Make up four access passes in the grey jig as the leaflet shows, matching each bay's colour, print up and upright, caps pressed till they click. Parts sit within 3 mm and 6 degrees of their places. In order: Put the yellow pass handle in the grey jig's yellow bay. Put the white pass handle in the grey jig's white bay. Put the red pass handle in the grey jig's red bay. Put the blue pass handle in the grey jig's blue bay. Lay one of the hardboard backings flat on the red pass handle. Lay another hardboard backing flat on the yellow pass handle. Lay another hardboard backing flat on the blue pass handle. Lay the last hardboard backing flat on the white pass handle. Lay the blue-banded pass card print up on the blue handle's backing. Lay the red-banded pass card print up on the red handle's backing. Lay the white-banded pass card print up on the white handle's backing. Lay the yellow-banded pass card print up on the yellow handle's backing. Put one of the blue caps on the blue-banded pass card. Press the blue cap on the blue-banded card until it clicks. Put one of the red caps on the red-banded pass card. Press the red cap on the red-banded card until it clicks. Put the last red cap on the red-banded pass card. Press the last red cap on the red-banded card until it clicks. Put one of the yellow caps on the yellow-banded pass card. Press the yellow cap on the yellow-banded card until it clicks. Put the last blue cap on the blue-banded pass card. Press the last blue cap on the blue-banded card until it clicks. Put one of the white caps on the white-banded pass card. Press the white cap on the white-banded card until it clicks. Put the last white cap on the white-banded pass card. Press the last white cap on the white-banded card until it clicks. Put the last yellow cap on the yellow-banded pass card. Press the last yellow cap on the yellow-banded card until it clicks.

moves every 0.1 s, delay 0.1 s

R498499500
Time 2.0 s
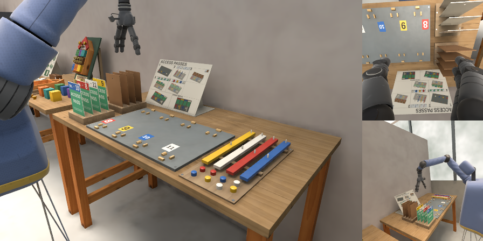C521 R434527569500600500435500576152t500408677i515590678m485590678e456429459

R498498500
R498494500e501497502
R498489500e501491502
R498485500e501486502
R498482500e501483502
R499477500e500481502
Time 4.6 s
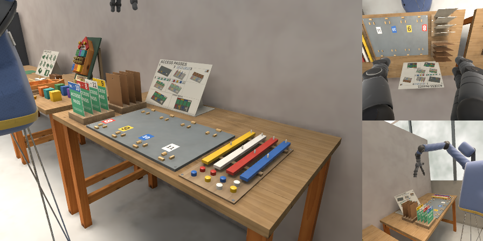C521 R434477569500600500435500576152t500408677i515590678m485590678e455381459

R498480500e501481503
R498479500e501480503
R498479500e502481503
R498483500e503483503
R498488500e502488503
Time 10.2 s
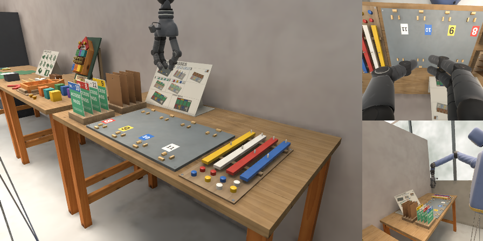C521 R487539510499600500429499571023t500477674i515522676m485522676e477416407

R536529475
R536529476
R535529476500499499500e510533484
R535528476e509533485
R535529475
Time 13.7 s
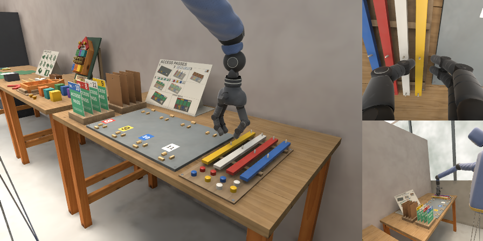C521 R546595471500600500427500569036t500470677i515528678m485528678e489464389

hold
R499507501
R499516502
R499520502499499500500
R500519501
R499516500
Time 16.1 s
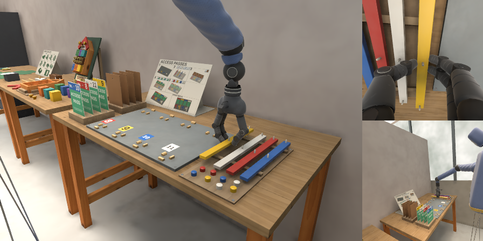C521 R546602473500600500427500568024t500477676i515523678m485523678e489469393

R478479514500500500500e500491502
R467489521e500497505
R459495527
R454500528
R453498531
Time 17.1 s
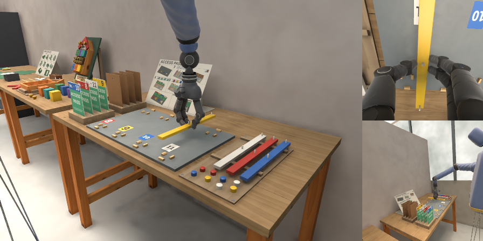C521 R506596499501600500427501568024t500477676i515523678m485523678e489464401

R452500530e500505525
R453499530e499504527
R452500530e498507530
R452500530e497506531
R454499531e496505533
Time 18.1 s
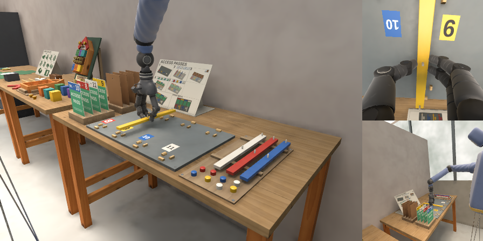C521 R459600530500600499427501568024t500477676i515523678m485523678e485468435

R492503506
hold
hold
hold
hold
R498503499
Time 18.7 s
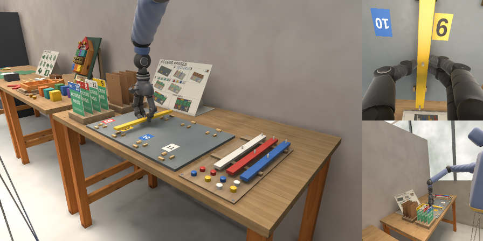C521 R457601532500600500427500568024t500477676i515523678m485523678e484470439

R498509497
R498510497
R499508499
R498507500
R498506500499500500500t500505499i500495499m500495499
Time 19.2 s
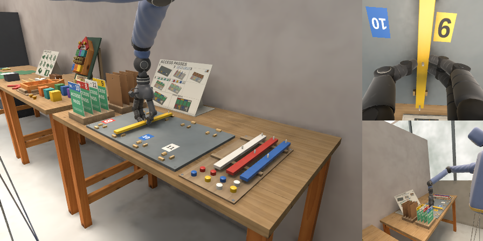C521 R457605531500600500427500568024t500477676i515523678m485523678e484473439

Rt500502500i500498500m500498500
Rt500499500i500501500m500501500
Rt500498500i500503500m500503500
Rt500497500i500504500m500504500
Rt500497500i500504500m500504500
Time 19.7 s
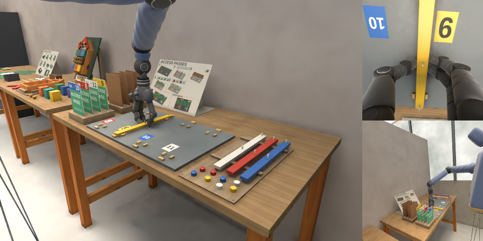C521 R457607531500600499427501568027t500475677i515524678m485524678e484474440

R499499500t500497499i500502500m500504500
hold
Rm500503500
hold
hold
hold
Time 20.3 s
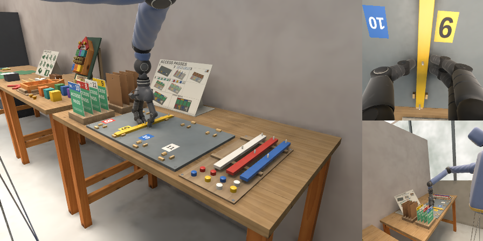C521 R457607531500600499427501568035t500471676i515528677m485529677e484474440

hold
Ri500501499
R499500500
Ri500501500m500500501
Rm500500501
Ri500500501
hold
R499499500i500499500
R499492500m500500501
R499483500
R502473498t500500501m500499500e501483495
R507470493t500499501i500501500
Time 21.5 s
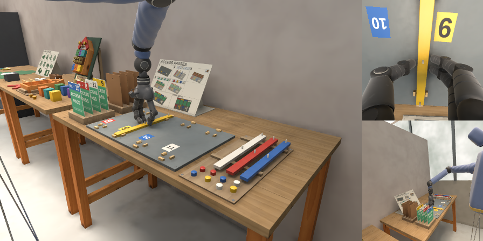C521 R457604531500600499427500568035t500471676i515528678m485529679e484472439

R518477486
R529488479
R538496474500500500500e507497467
R542499471e506497467
R544499469e505498466
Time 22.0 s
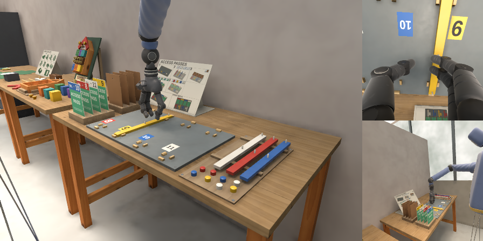C521 R469595523500600499427500568036t500470677i515529678m485528678e487465427

R544500468e504500467
R544499469e503499469
R544498469
R544499468
R544499469
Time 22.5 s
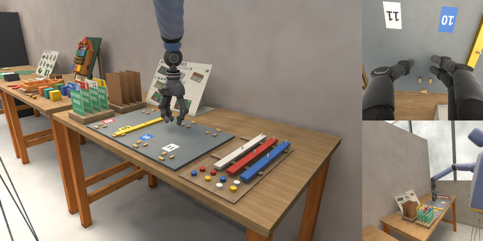C521 R494596506499600499427500568036t500470677i515529678m485528678e489464409

R543499469e500500479
R544499469e500500480
R544499469e500502481
R544498469e500503483
R544499469500500499500e500503488
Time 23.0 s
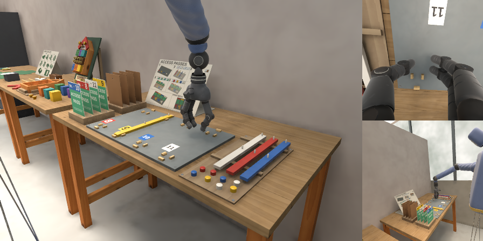C521 R519596489499600500427500568036t500470677i515529678m485528678e489464396

R544499469e499502490
R543500469e499502492
R543499468e500506496
R540498472e501506498
R534502475e501507504
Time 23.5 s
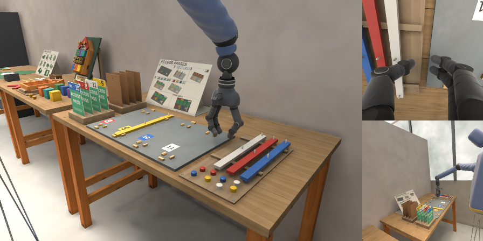C521 R543596473499600500427499568036t500470677i515529678m485528678e489464390

R525503482e501507505
R516501489e501506504
R507499495e501504504
Re501504504
R498498500
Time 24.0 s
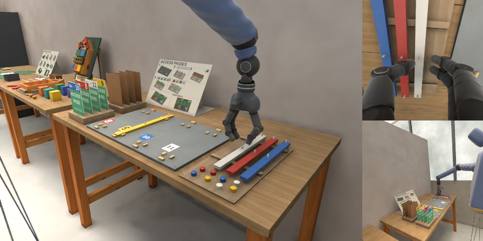C521 R556598464500600500427500568036t500470677i515529678m485528678e489466390

hold
hold
R499505500
R499512500
R498515500
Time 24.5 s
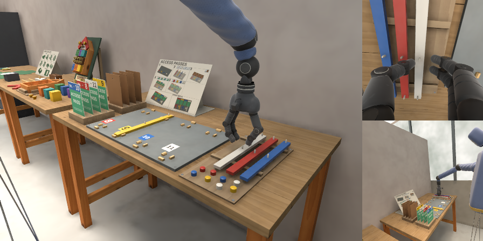C521 R556600464500600500427500568036t500470677i515529678m485528678e489466390

R498514501
R498512500
R498509500
R499505500
hold
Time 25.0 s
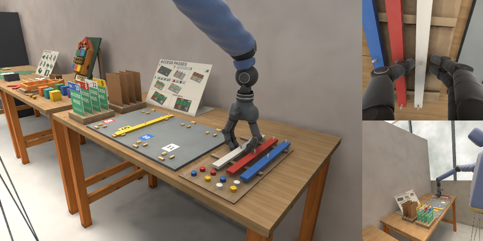C521 R556608464500600500427500568036t500470677i515529678m485528678e489471392

hold
Rt500504500i500496500m500495500
Rt500511500i500489500m500489500
Rt500503499i500498499m500497499
Rt500507498i500495499m500495498
Rt500508496i500495498m500494497
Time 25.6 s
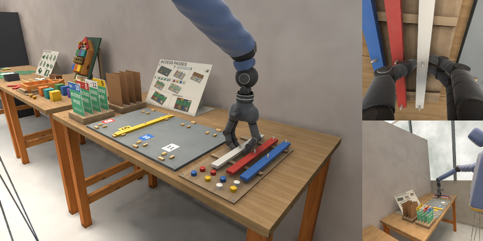C521 R556608464500600500427500568025t500475677i515523678m485523679e489471392

Rt500508497
hold
Rt500507498
hold
Rm500493498
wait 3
R498497500
hold
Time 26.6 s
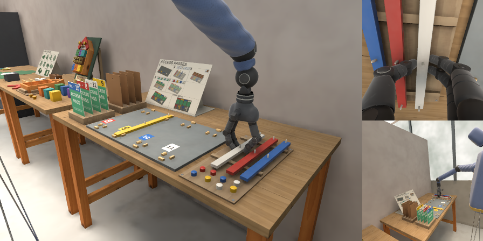C521 R556608464500600500427500568024t500477676i515523677m485523677e489471392

hold
hold
R499489500
R498480500e501492499
R493473502e500487496
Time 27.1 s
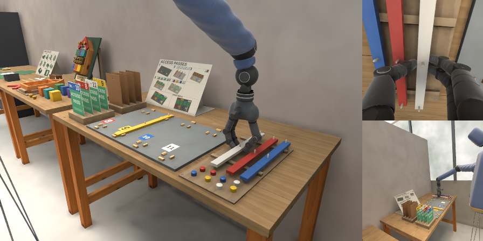C521 R556605464500600500427500568024t500477676i515523677m485523677e489471392

R486472503e499486494
R475479507500501500500
R463490510
R454497512
R448501514
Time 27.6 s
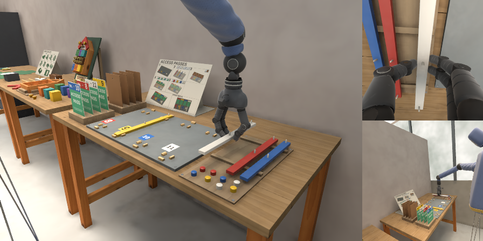C521 R544596467501600500427501569024t500477676i515523677m485522677e488464385

R446502515e500502497
R447503516e500501499
R453505519e501503506
R461509520
R474507518
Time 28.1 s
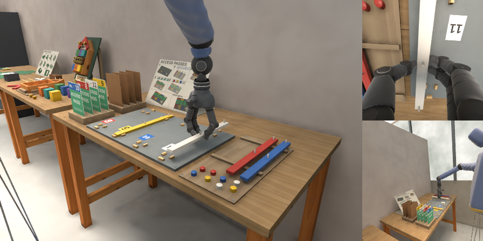C521 R517599476501600500427501568024t500477676i515523677m485522677e488464383

R483506513
R492501507
hold
hold
hold
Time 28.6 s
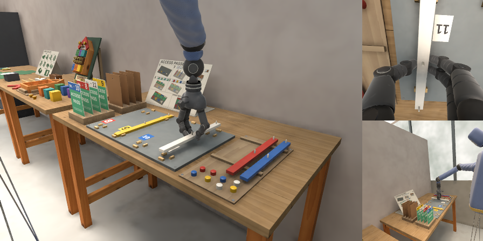C521 R512601480500600500427500569024t500477676i515523677m485522677e489466387

hold
R499504501499499501500
R499508501498498501500
R500510501
R500508501499499500500
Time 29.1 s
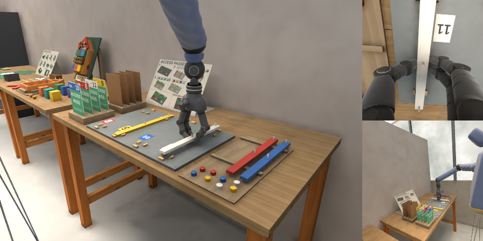C521 R512604481499600498426501567024t500477676i515523677m485522677e489467389

R499506500
R498505500t500505499m500496499
Rt500502500i500498500m500498500
Rt500499500i500501500m500501500
Rt500498499i500503500m500503500
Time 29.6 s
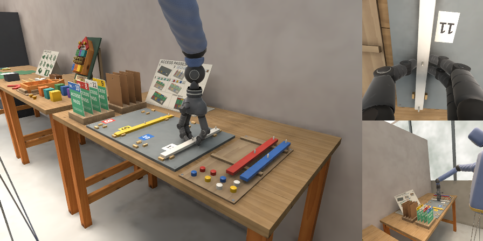C521 R512607481499600498426501567025t500475676i515523678m485522677e489469391

Rt500497499i500504500m500504500
hold
Rm500504501
Rm500504501
Ri500501500m500504501
Rm500504501
Rm500504501
Rm500504501
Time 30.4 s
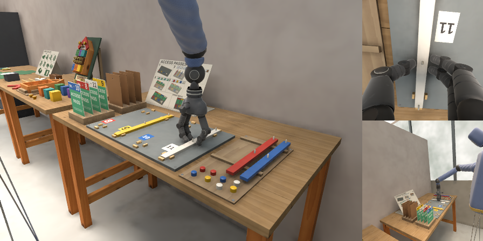C521 R512607481499600498426501567032t500472676i515527678m485526677e489469391

Rm500504501
R498498500m500504501
R498491500
R500483500m500503501e500491499
R503474499t500499501m500500501
R508470496t500498501i500501500m500499500
R518478490
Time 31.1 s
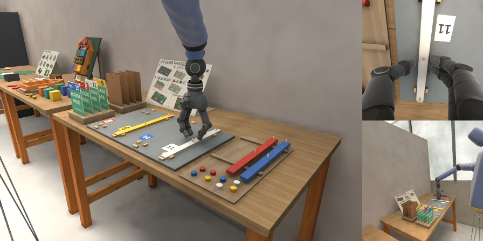C521 R513600480499600498426501567034t500472676i515527678m485530679e489465389

R530488484500501500500
R540495480e499499493
R545498478501501499500e499500495
R547499477
R547499476
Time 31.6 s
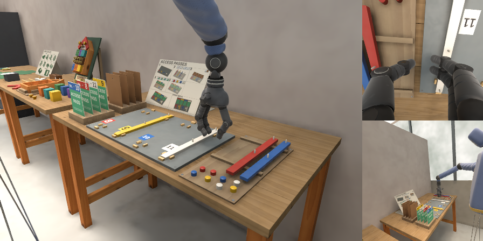C521 R533596471499600499426500568035t500471676i515528678m485529678e488463384

R547499476501500499500
R547500477e502506509
R543501478
R537502482e502514515
R526503486e502520508
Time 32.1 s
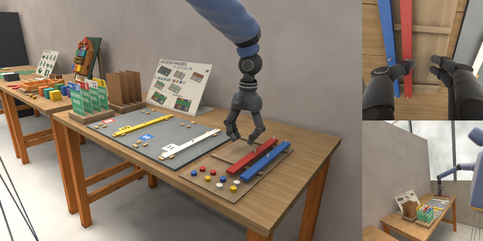C521 R558596459499600500426499568035t500471676i515528678m485529678e489465386

R517501491
R508498495
R500499499500501499500
hold
hold
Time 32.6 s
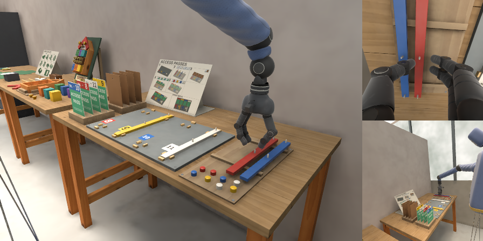C521 R565598455500600500427499568035t500471676i515528678m485529678e489469388

R499498500
hold
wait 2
R499505500
R499512501
R499515501
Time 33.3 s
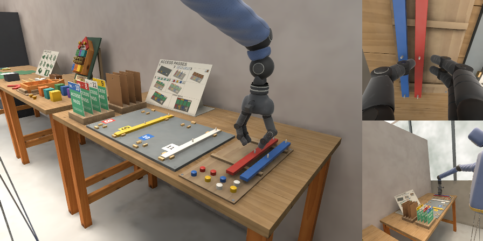C521 R565600455500600500427500568035t500471676i515528678m485529678e489471389

R500513501
R499512500
R498509500
R498505500
hold
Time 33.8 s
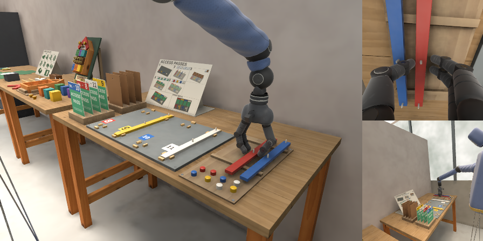C521 R566607456500600500427500568036t500470676i515528678m485529678e489474390

hold
Rt500504500i500497500m500496500
Rt500511500i500489500m500489500
Rt500503500i500498500m500498500
Rt500506498i500495499m500495499
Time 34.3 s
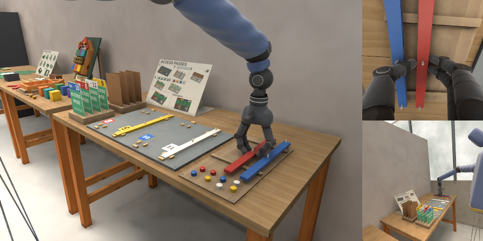C521 R566607456500600500427500568025t500476677i515523678m485524678e489475390

Rt500508497i500494498m500494498
Ri500494498m500493498
Ri500494498m500493498
Ri500493498
Rt500508498
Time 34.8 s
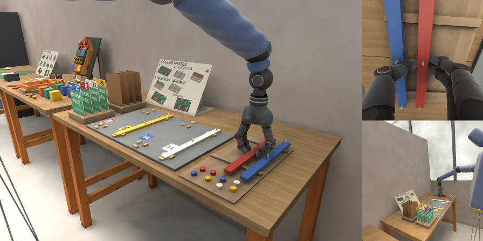C521 R566607456500600500427500568024t500477676i515523678m485523678e489475390

hold
hold
R498489500
R498480501
R494472504
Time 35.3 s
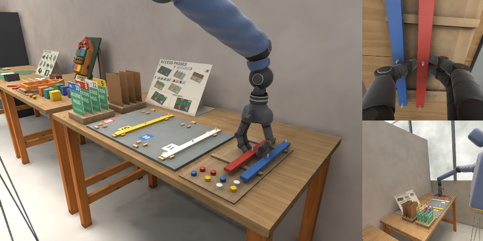C521 R566605456500600500427500568024t500477676i515523678m485523678e489474390

R488471508
R477479515
R468489523e500494504
R460496530e501495507
R456498533
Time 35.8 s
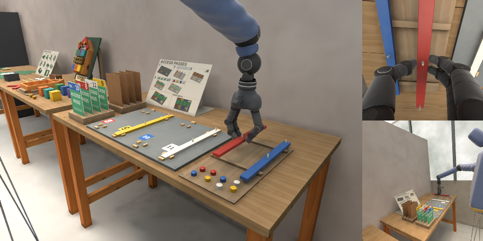C521 R555596464500600500427500568024t500477676i515523678m485523678e489468386

R454499533
R454499532
R454498533
R454499533e501502518
R454499534e501502521
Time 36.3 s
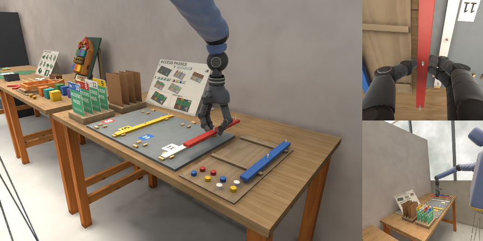C521 R531596481501600500427500568024t500477676i515523678m485523678e489468389

R454498534e501503521
R454499533e501504522
R455499534e501504524
R454500533e500504528
R454499533
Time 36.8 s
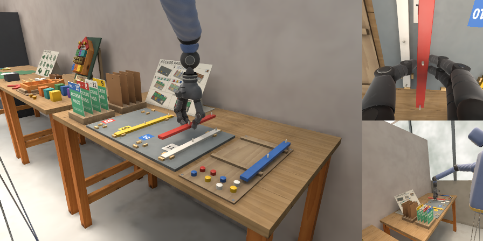C521 R507596499500600500427500568024t500477676i515523678m485523678e489468400

R454498533
R454499533
R454499534
R454500533
R455499533
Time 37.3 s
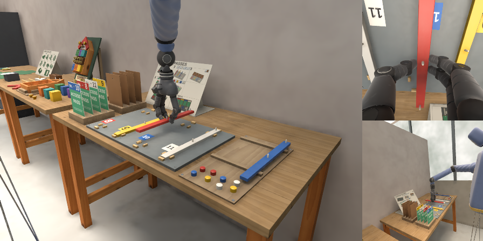C521 R482597517500600500427500568024t500477676i515523678m485523678e489470416

R454499533e494500538
R454499533e492500540
R454498534e491503540
R454499533e491506540
R454499534e489506541
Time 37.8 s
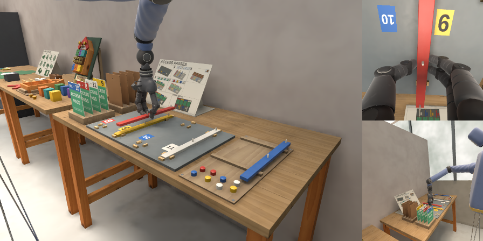C521 R458597535500600500427500568024t500477676i515523678m485523678e485471437

R454500533e487507541
R456500532
R460504530
R465508528
R475507522
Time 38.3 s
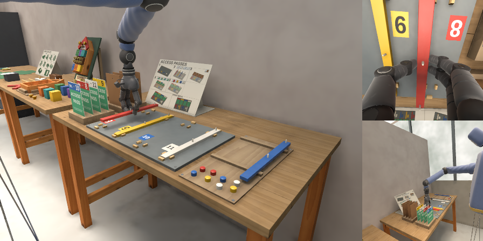C521 R435599552500600500427500568024t500477676i515523678m485523678e477474459

R484505514
R492502506
hold
hold
hold
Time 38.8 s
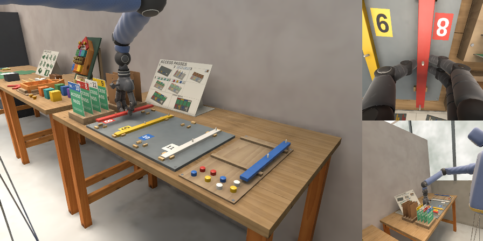C521 R430601557500600500427500568024t500477676i515523678m485523678e473478467

hold
hold
hold
R499500500
hold
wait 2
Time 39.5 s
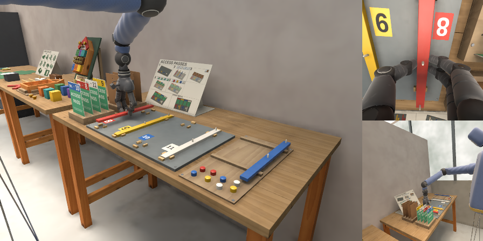C521 R430602558500600500427500568024t500477676i515523678m485523678e473478467

R499504499
R499509498e499505502
R498511498
R498508499
R498507499
R498506500t500506498i500496499m500495499
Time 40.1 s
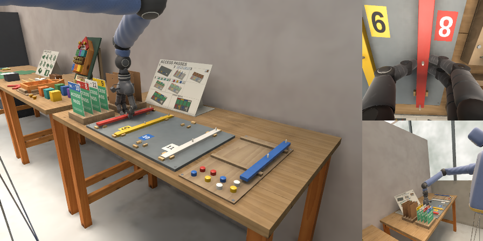C521 R430606557500600500427500568024t500477676i515523678m485523678e473480467

R498503500t500502500i500499500m500498500
R499502500t500499500i500501500m500501500
Rt500498500i500502500m500503500
Rt500496500i500503500m500504500
Rt500495500i500504500m500505500
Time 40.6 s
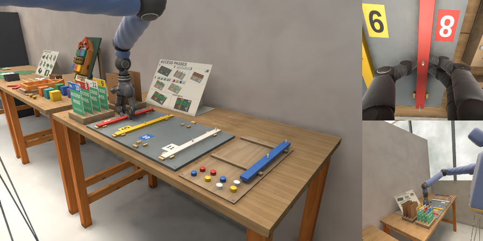C521 R430607557500600500427500568026t500476676i515524678m485524678e472481467

Rt500495501i500505500
Rt500495501m500505501
Rt500494501i500505500m500505501
Rm500505501
Rt500494501
